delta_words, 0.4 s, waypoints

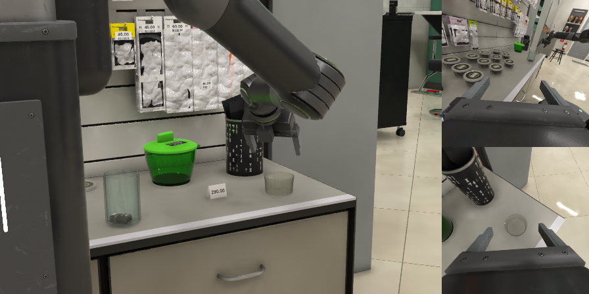R 125 328 1382, 22 77 60, 94 0 -34, 100. L -727 293 834, 61 17 78, 79 -11 -60, 110. Camera 450, 0 23 97, 100 1 0

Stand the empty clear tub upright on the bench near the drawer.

done
